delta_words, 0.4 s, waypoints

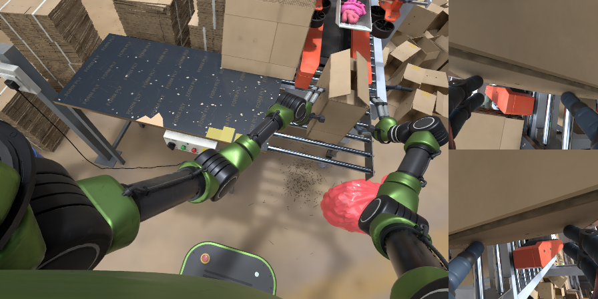R 523 691 549, -28 29 91, 18 -92 35, 94, tips 0 -56 145, 12 55 146, -12 55 146. L 358 692 595, 68 29 67, -2 92 -38, 92, tips 0 54 145, 12 -55 146, -12 -54 147. Camera 823, 0 87 49, 100 0 0

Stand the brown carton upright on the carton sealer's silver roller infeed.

R left 6 down 8 away 1 tipleft 1 close 1t500500500i500500500m500499500 L right 5 down 6 near 2 tipright 1 open 3t500502500i500500500m500500500
